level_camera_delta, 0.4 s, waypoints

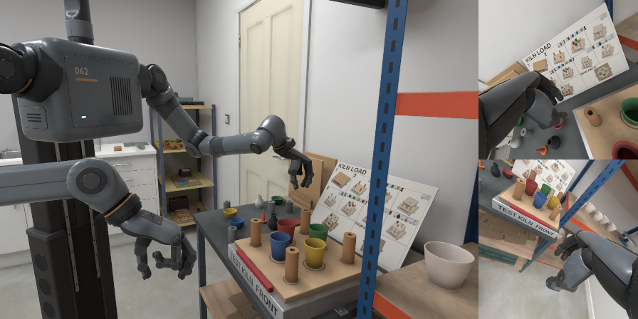R -146 323 480, 0 100 0, 99 0 16, 50, tips 17 13 124, 27 80 125, 6 80 125, -13 40 67. L 210 281 901, 5 99 -9, -86 0 -51, 24, tips 17 -26 123, 25 -66 124, 6 -67 124, -13 -40 66. Base. Camera 498, 0 21 98, 100 0 0

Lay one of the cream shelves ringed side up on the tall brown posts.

R500500500500500500499t500500500i500500500m500500500r500500499 L546467639495505496501t500499500i500499500m500499500r500500500 B500500500
